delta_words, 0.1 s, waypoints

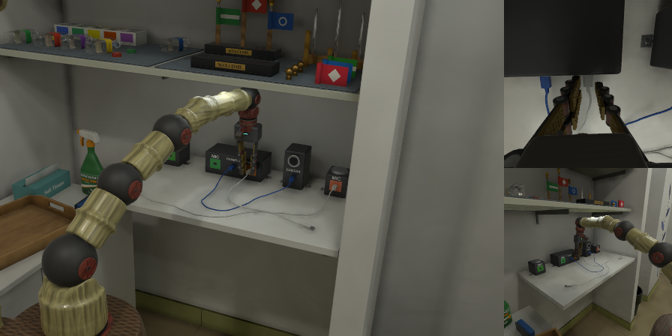R 19 707 1780, 4 99 10, 94 0 -34, 25. Base. Camera 770, 2 37 93, 100 -5 0

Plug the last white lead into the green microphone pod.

R right 1 ccw 1 open 9 B500500500
